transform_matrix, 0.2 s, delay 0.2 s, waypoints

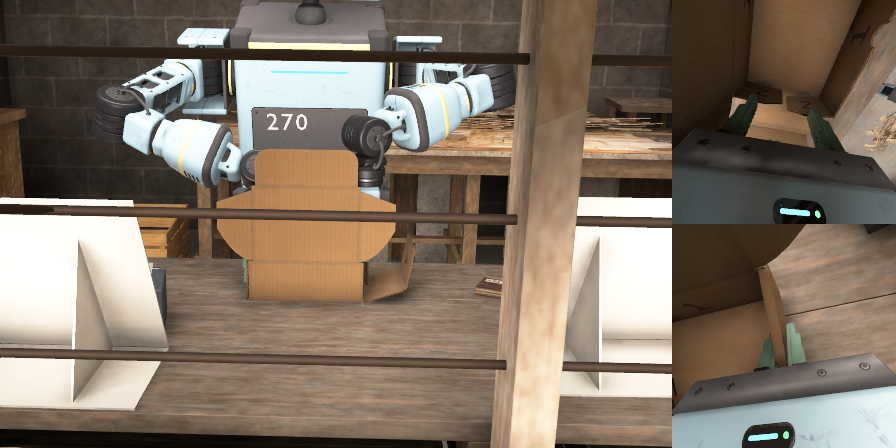R 527 -88 23, 53 -1 -85, -1 -100 0, 9. L 520 113 80, -1 -1 -100, -100 -1 1, 69. Base. Camera 1903 64 491, -97 0 -26, 0 100 1
right matrix: 0.851 -0.009 0.526 0.527 -0.005 -1.000 -0.009 -0.088 0.526 0.005 -0.851 0.023; gripper: 0.009
left matrix: 0.011 -1.000 -0.009 0.520 -1.000 -0.011 -0.006 0.113 0.006 0.009 -1.000 0.080; gripper: 0.069
base: 0.000 0.000 0.000

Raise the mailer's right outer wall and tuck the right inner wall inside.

right matrix: 0.848 -0.015 0.529 0.530 -0.006 -1.000 -0.017 -0.086 0.529 0.011 -0.848 0.012; gripper: 0.008
left matrix: 0.101 -0.994 -0.031 0.515 -0.994 -0.100 -0.034 0.123 0.031 0.035 -0.999 0.111; gripper: 0.071
